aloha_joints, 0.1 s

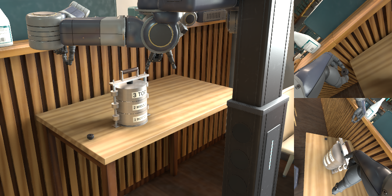R joints 59 92 -93 123 79 -51 19, 397 -104 248, 0 0 -100, 66 75 0, 72, tips 15 -13 123, 16 105 124, 6 43 74, -10 40 66, -21 39 60. L joints 50 93 -86 93 61 -62 50, 604 222 302, 13 0 -99, -99 0 -13, 12, tips 15 -27 124, 15 -63 125, 6 -45 63, -10 -42 56, -22 -42 51. Torso joints 620. Base. Camera -528 814 579, 70 -63 -34, -68 -74 -2
[0.879, 1.630, -1.506, 1.623, 1.057, -1.087, 0.880, 0.13, 0.015, -0.027, 0.124, 0.015, -0.063, 0.125, 0.006, -0.045, 0.063, -0.010, -0.042, 0.056, -0.022, -0.042, 0.051, 1.032, 1.613, -1.615, 2.149, 1.377, -0.890, 0.337, 0.75, 0.015, -0.013, 0.123, 0.016, 0.105, 0.124, 0.006, 0.043, 0.074, -0.010, 0.040, 0.066, -0.021, 0.039, 0.060, 0.620, 0.000, 0.000, 0.000]

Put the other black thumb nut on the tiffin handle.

[0.881, 1.629, -1.506, 1.624, 1.057, -1.086, 0.880, 0.00, 0.017, -0.043, 0.120, 0.018, -0.047, 0.120, 0.006, -0.045, 0.063, -0.011, -0.042, 0.057, -0.022, -0.042, 0.051, 1.003, 1.606, -1.626, 2.156, 1.337, -0.893, 0.384, 0.71, 0.015, -0.010, 0.124, 0.015, 0.099, 0.126, 0.006, 0.044, 0.075, -0.010, 0.040, 0.066, -0.021, 0.039, 0.060, 0.619, 0.000, 0.000, 0.000]
